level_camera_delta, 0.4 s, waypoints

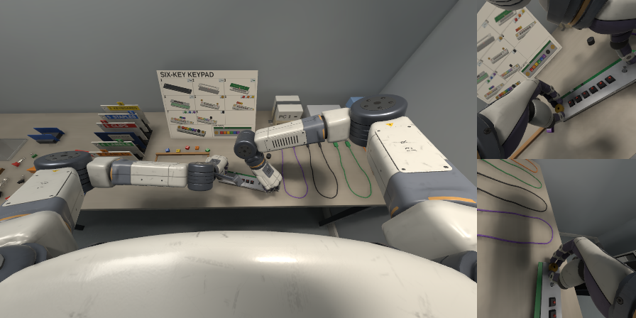R 118 590 251, 0 100 0, 81 0 -59, 15, tips 15 31 124, 24 62 125, 6 61 126, -10 40 66, -22 39 59. L -66 590 292, 0 100 0, -21 0 -98, 15, tips 15 -32 125, 24 -62 125, 7 -62 125, -10 -41 66, -22 -39 59. Base. Head 0 58. Camera 629, 0 85 53, 100 0 0

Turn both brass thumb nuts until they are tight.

R500500500500535500485t502519493i498490497m499490495r500500497l501500498 L499501501500530500485t501484494i499506499m499508497r500500497l501500498 B500500500 E500500
